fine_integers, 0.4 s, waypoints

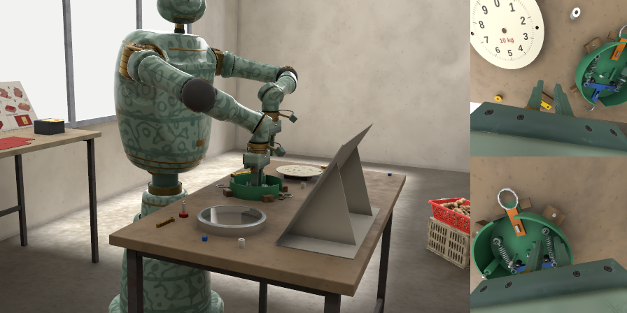R 413 -101 32, 0 0 -100, 2 -100 0, 22. L 369 116 106, 0 1 -100, -5 -100 -1, 22. Base. Camera 987 -1523 458, -41 89 -21, 91 42 2
41291,-10073,3249,31408,249,-43,2210,36856,11645,10612,-31316,802,57,2210,0,0,0

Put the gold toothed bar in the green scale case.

40828,-11088,7947,31419,-572,-16,2210,36659,16583,10616,-31343,-664,77,2210,-3,-21,6
